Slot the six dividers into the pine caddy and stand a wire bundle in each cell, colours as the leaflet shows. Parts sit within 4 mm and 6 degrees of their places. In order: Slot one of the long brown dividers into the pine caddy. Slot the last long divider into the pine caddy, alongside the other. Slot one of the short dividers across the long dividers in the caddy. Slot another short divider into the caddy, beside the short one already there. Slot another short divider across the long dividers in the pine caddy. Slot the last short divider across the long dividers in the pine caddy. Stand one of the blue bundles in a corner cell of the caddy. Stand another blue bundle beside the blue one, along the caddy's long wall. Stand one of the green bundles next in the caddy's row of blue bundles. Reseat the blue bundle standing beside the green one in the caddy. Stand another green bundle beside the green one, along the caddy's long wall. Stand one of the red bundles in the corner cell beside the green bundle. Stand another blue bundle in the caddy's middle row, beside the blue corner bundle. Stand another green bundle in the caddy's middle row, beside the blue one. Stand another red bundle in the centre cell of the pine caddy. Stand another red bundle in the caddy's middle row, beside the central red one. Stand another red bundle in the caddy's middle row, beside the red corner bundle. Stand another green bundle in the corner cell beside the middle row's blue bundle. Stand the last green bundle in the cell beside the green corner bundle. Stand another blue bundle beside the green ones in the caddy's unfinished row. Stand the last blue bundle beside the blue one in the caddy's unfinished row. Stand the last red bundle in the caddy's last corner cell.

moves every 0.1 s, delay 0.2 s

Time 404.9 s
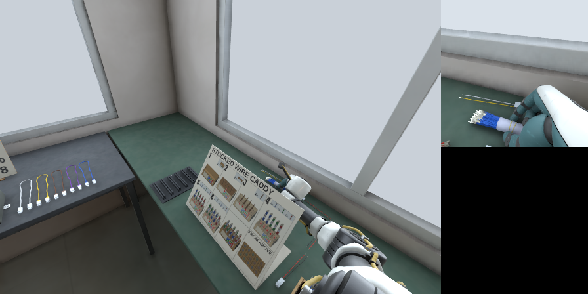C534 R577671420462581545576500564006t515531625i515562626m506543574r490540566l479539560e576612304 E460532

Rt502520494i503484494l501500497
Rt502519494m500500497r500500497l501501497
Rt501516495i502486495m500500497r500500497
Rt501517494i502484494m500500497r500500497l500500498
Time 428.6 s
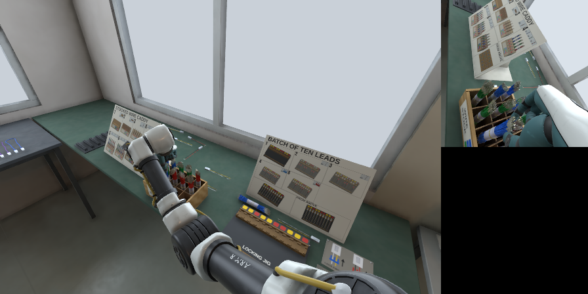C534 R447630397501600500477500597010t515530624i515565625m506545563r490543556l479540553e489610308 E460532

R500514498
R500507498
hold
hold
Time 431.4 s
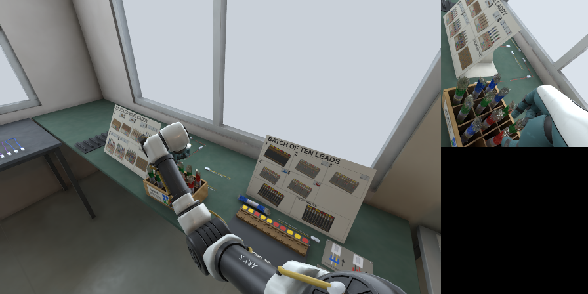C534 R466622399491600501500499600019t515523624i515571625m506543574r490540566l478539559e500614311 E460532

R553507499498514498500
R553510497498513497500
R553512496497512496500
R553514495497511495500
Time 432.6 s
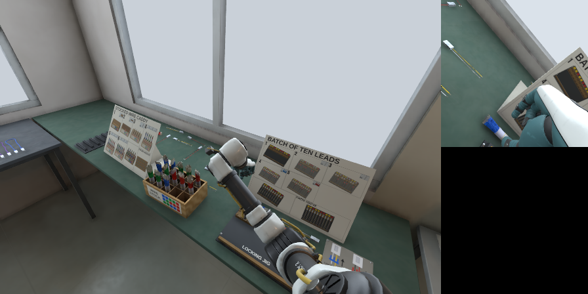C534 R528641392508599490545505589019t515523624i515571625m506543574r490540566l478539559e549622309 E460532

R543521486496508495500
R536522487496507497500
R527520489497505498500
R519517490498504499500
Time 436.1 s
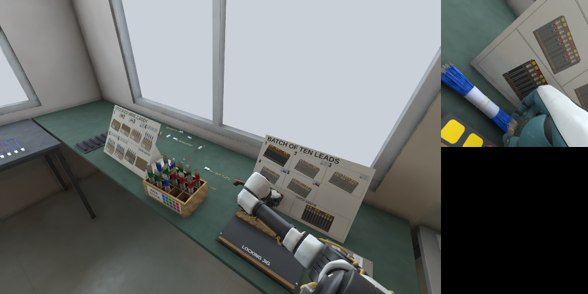C534 R552671382511597480558509581011t515528624i515565625m507543570r490541562l479539556e568622298 E460532

R497476501
R492464504502500501500
R486457508503500503500
R478453514504500503500
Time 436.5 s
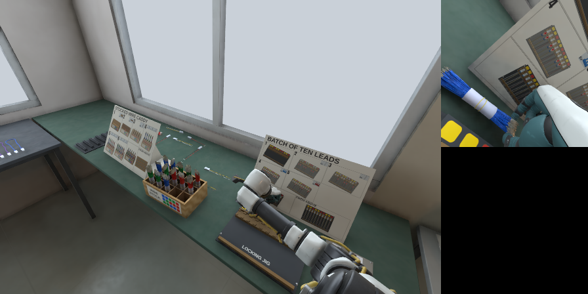C534 R551664383512598482557508582011t515528624i515565625m507543569r490541562l478539556e570620300 E460532

R472454517504500504500
R467456520506500504500
R466461521507501504500
R467467521507501504500
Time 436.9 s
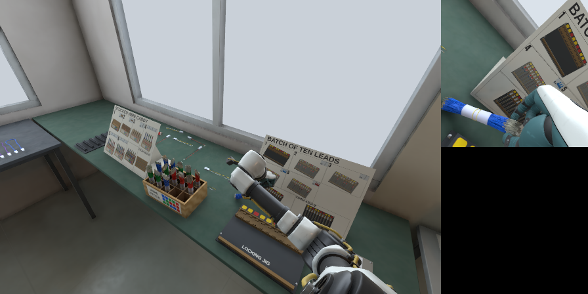C534 R539644392506599490557505582011t515528624i515565625m507543569r490541562l478539556e562618308 E460532

R470472519507500504500
R476478514506500503500
R482484510505500502500
R490490505
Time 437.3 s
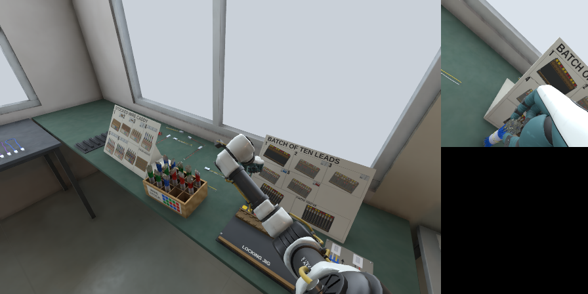C534 R529634399501600498557501582011t515528624i515565625m507543569r490541562l478539556e547619313 E460532

R497495501
hold
hold
R490495495500497499500t500507499i501492498
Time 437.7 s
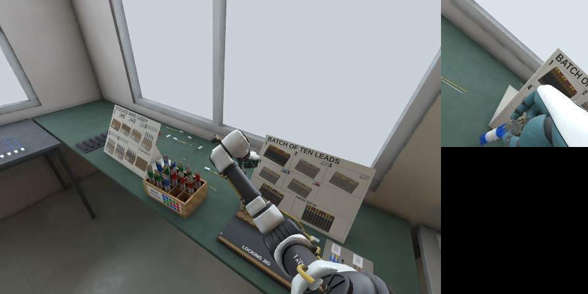C534 R526632401500600500557500582011t515528624i515565625m507543569r490541562l478539556e544619314 E460532

R478492490500493497500t501513497i502486496m500500498r500501498l500501498
R466487484500489495500t501517495i503483494m500500497r500500497l501501498
R458484480499486493500m500500497r500500497l501501498
R453481476499484493500m500500497r500501497l501501498
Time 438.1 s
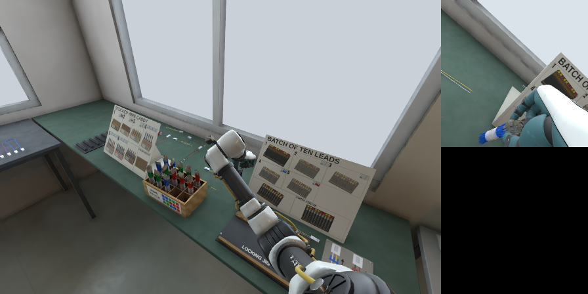C534 R518630397504600500550498587009t515529624i515564625m507544568r490541560l478540555e536621313 E460532

R450480475498483493500t501517495m500500497l500501498
R450478474498483494500i502484495r500501498l500500498
R451477474498484495500
R452476475498484497500t502517495m500501499r500501498l500501499
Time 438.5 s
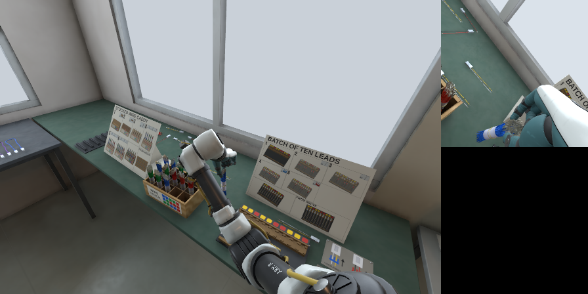C534 R499623388514599500528496596009t515529624i515564625m507544564r490542557l479541552e516623309 E460532

R451475477498484499500
R451472482498485502500
R451470487498485504500
R453468496498486507500
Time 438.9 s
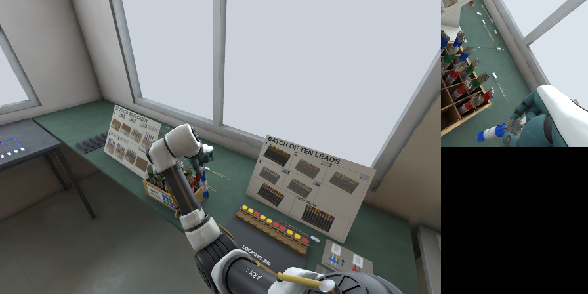C534 R477611379515599501504498600010t515530624i515564625m507544563r490543556l478542551e497620304 E460532

R456467505499487509500
R465469515500488509500
R474473521501489507500
R483480523500491505500
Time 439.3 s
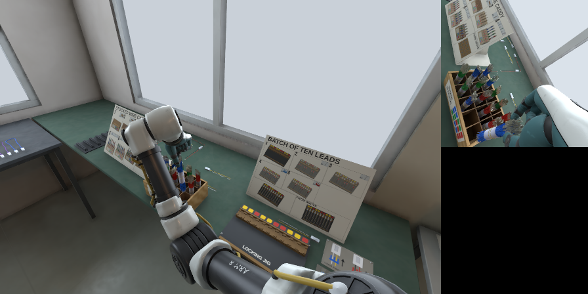C534 R462601382506600501487499599010t515530624i515564625m507545563r490543556l478542551e487609308 E460532

R489487520499494504500
R494493511499497503500
hold
R500498499
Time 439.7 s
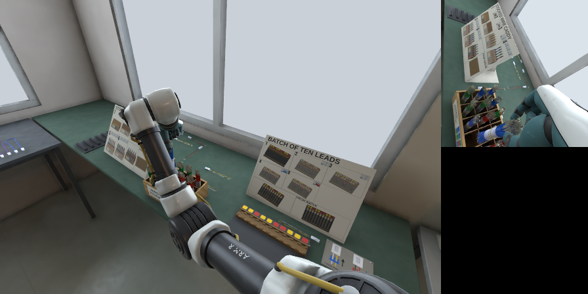C534 R456595390500600500478500598010t515530624i515564625m507545563r490543556l478542551e487601314 E460532

R501498498500500500500
hold
hold
Rl501499501
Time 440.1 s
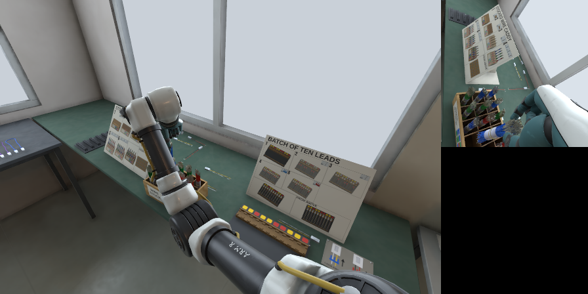C534 R456595390500600500478500598010t515530624i515564625m507545563r490543556l478542551e487601314 E460532

hold
hold
Rl501499501
hold
Rl501499501
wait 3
R499507499500500499500
R499518499501500498500
R499530499501500497500
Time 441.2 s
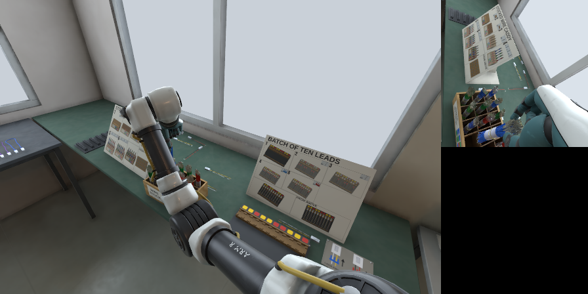C534 R456595390500600500478500598010t515530624i515564625m507545563r490543556l479540552e487601314 E460532

R499537500501500497500
R499544499
R500547499
R500546499
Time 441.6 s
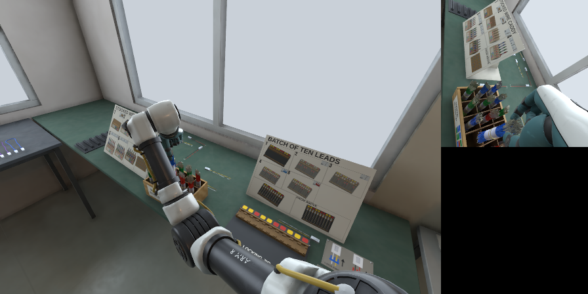C534 R456612390504600501478500598010t515530624i515564625m507545563r490543556l479540552e490609309 E460532

R501543499
R500537498
R500530498
R500522498
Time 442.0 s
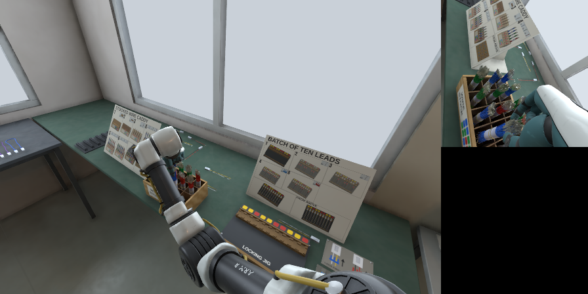C534 R456628390504600501478500598010t515530624i515564625m507545563r490543556l479540552e494618304 E460532

R500514499
R500507499
hold
hold
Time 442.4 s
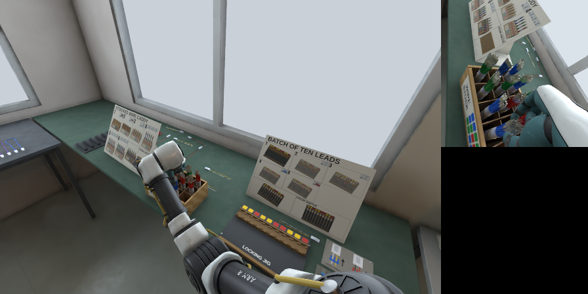C534 R456637390504600501478500598010t515530624i515564625m507545563r490543556l479540552e496620302 E460532

Rt501513497i502488497l500499501
Rt501504499i501496499
Rt500499500i500501500l500501500
Rt500497500i500503500l500501500
Rt500496500i500503500
hold
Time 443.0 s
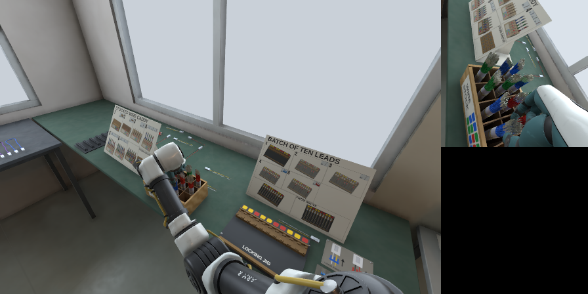C534 R456638390504600501478500598012t515528624i515566625m507545563r490543556l479540553e496620302 E460532

Rm500499503r500499502l501500501
Rt500499500i500501500m500500506r500497503l501498503
Rt500499500i500501500m500499507r500498506
Ri500501500m499500506r500499504l500499505
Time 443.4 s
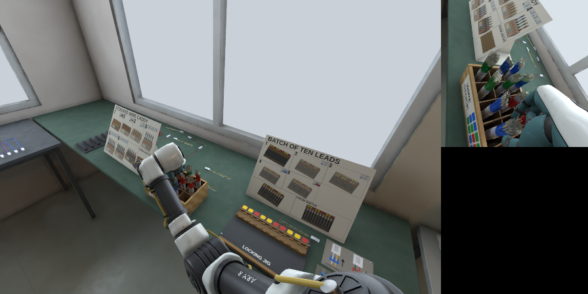C534 R456638390504600501478500598016t515525624i515568625m507544566r490542557l479540554e496620302 E460532

Ri500501500m499500505
Rm500500502r500500502
Rm500500502
Rr500500502l500501501
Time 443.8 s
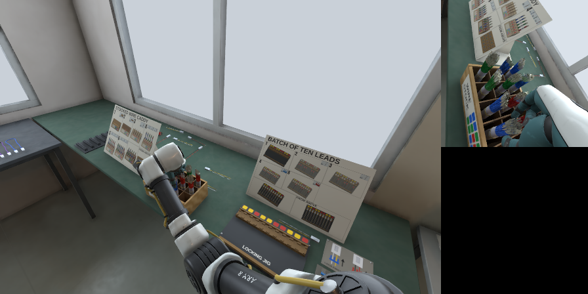C534 R456638390504600501478500598017t515524624i515570625m506543572r490541562l479538558e496620302 E460532

R500493498t500498500i500501500r500500502
R500485498m500500501
R500473499501499499500t500499500r500500502
R501464501502498497500
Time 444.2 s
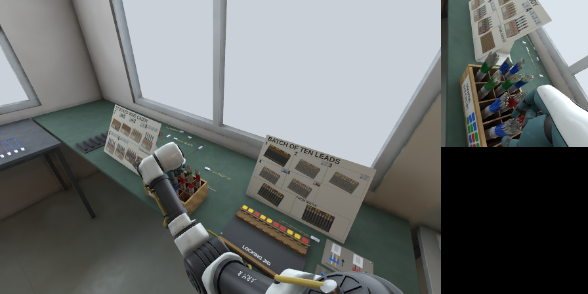C534 R456634390504600501478500598019t515523624i515571625m506543574r490541564l478539559e495620302 E460532

R504457503503498493500
R508453505505498489500
R511452507506497486500
R513453507506497486500
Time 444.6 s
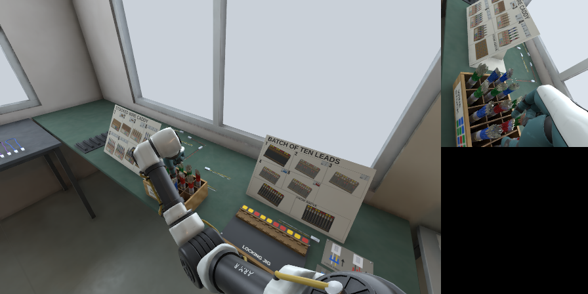C534 R459617392515599507475497597019t515523624i515571625m506543574r490541566l478539559e491613307 E460532

R514455506505498487500
R513460505504499489500
R510467503504499491500
R507475502503499493500
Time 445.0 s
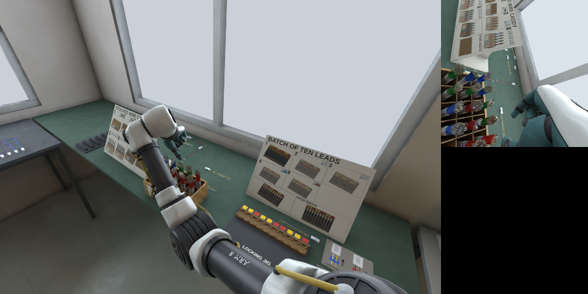C534 R464602395530595513472496596019t515523624i515571625m506543574r490541566l478539559e487604311 E460532

R505483500
R503491500501500498500
R501496499
hold
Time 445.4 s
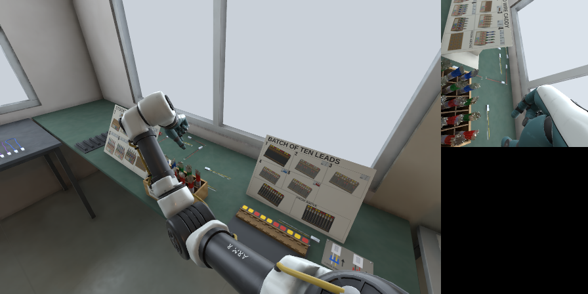C534 R467595397536592516471495595019t515523624i515571625m506543574r490541566l478539559e486601313 E460532

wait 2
B502501499
B504503498
B507504497
B509506497
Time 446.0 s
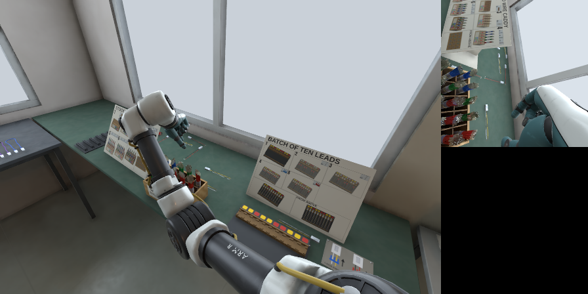C534 R466595397536592516471495595019t515523624i515571625m506543574r490541566l478539559e485601313 E460532

B511507496
B513509495
B515510494
B517511493
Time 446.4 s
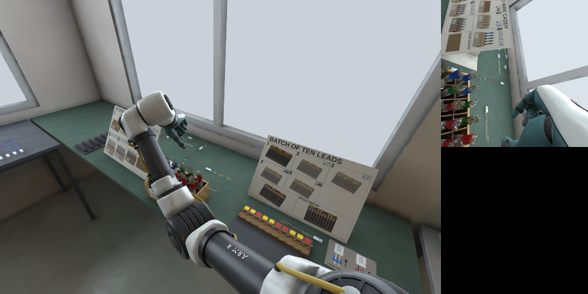C534 R466595397536592516471495595019t515523624i515571625m506543574r490541566l478539559e484601313 E460532

B519512492
B521514491
B523515490
B526516489
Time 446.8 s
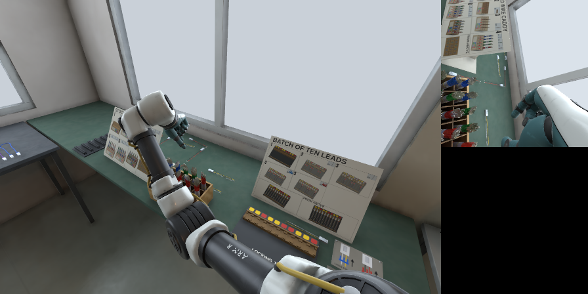C534 R466595397536592516471495595019t515523624i515571625m506543574r490541566l478539559e485601313 E460532

B527518489
B529519488
B531520488
B533521487
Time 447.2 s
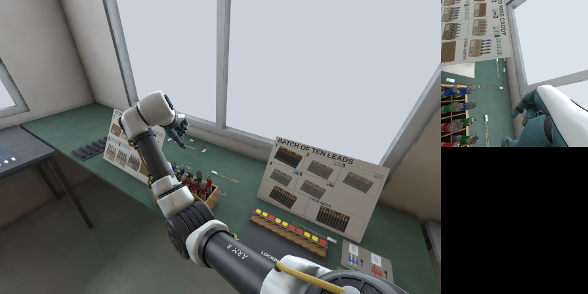C534 R466595397536592516471495595019t515523624i515571625m506543574r490541566l478539559e484601313 E460532

B534522486
B537523485
B538524484
B539525484
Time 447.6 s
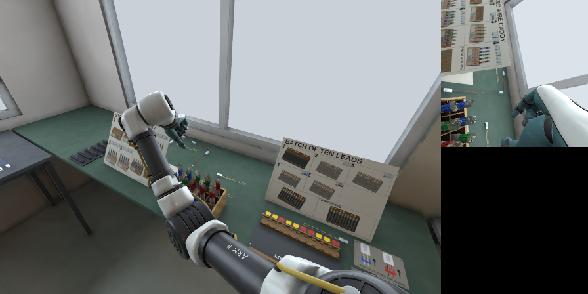C534 R466595397536592516471495595019t515523624i515571625m506543574r490541566l478539559e483601314 E460532

B540526484
B542527483
B544528482
B544528482
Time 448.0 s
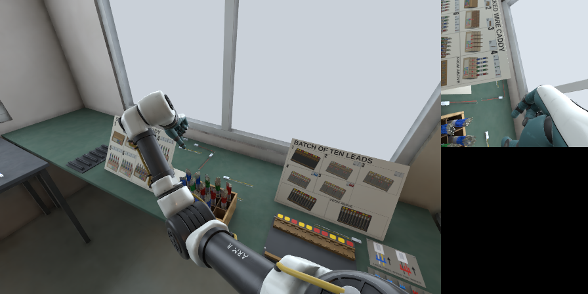C534 R466595397536592516471495595019t515523624i515571625m506543574r490541566l478539559e483601314 E460532

B545529481
B547529481
B548530481
B548530481
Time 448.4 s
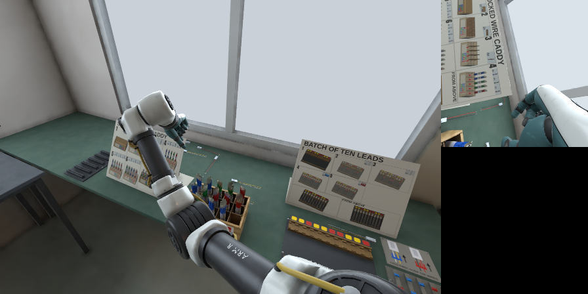C534 R466595397536592516471495595019t515523624i515571625m506543574r490541566l478539559e483601314 E460532

B549531480
R500498498 B550532479
B551533479
B551532479
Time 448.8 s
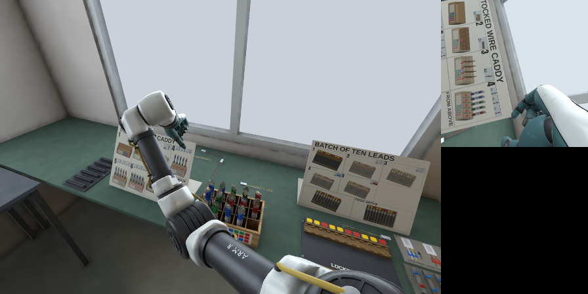C534 R466595397536592516471495595019t515523624i515571625m506543574r490541566l478539559e483601314 E460532

B552532479
B552532479
B552533479
B551533479
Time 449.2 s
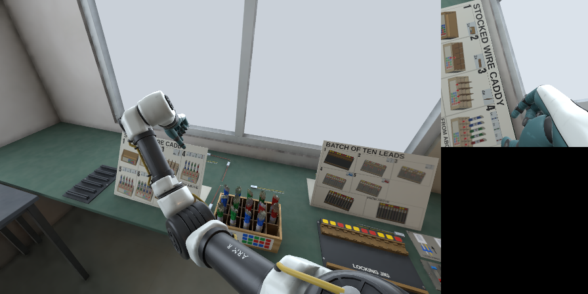C534 R466595397536592516471495595019t515523624i515571625m506543574r490541566l478539559e483601314 E460532

B551532479
B552533478
B551533479
B552533479
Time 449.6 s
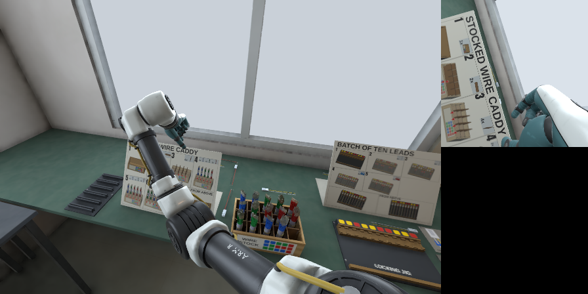C534 R467595397536592516471495595019t515523624i515571625m506543574r490541566l478539559e486601313 E460532

B552532479
B551532479
B549531480
B549532480
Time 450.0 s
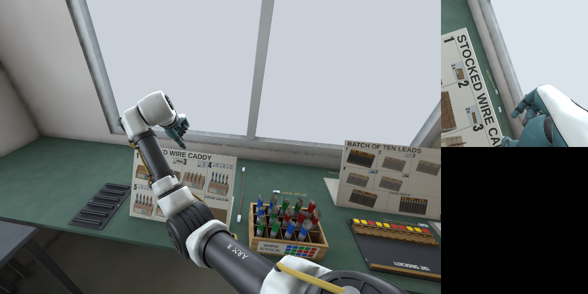C534 R467595397536592516471495595019t515523624i515571625m506543574r490541566l478539559e484601314 E460532

B548531481
B549530480
B547529481
B545529482
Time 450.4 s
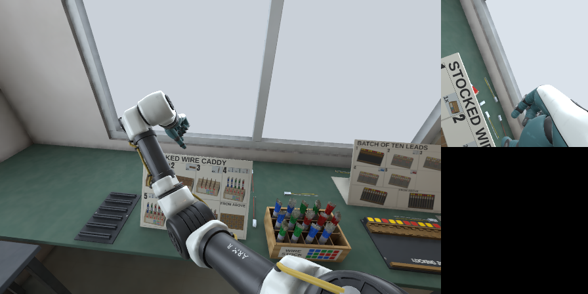C534 R467595397536592516471495595019t515523624i515571625m506543574r490541566l478539559e486601313 E460532

B544528482
B543527482
B542527483
B541526483
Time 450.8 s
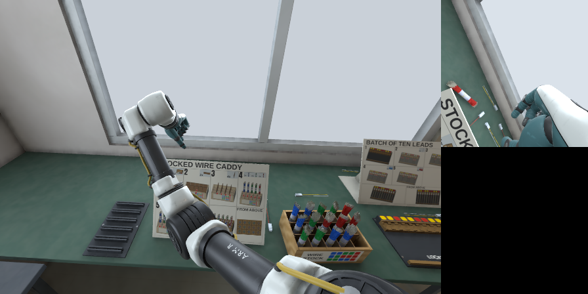C534 R467595397536592516471495595019t515523624i515571625m506543574r490541566l478539559e486601313 E460532

B539525484
B538524484
B536523485
B534522486
